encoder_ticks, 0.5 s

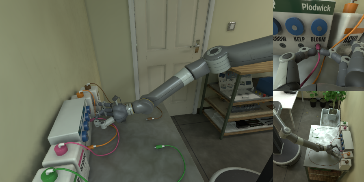R joints 57 107 61 52 -76 -26 94, 889 -352 50, 98 -5 -17, -6 -100 0, 7, tips 0 -17 157, 30 106 171, 0 14 160, -30 101 174. Torso joints 914. Camera 768 264 509, -15 -87 -47, -98 21 -6
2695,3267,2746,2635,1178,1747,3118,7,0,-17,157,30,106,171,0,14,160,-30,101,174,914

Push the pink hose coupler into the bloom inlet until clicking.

2654,3258,2720,2581,1110,1735,3233,0,0,0,147,30,96,176,0,-14,142,-30,108,170,914
